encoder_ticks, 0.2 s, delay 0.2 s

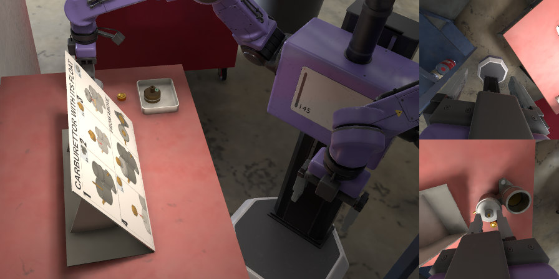R joints 146 12 -55 91 44 -72 -3, 380 -606 100, 0 0 -100, -68 -73 0, 34. L joints 164 11 28 93 10 -94 57, 471 134 247, 0 0 -100, 0 -100 0, 94. Torso joints 673. Base. Camera 1045 214 947, -59 -36 -72, -60 80 10
3704,2188,1422,3085,2551,1234,2018,34,3912,2177,2372,3106,2164,984,2698,94,673,0,0,2048

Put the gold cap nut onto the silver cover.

3775,2091,1394,3278,2548,1305,1939,37,3910,2176,2372,3105,2164,985,2699,94,673,0,0,2048
